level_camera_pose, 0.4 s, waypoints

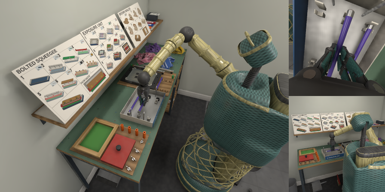R 8 852 859, 1 100 0, -94 1 34, 15. Camera 937, 1 68 74, 100 -2 0
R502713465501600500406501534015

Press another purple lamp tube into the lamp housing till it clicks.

R502715465500600501406500533000
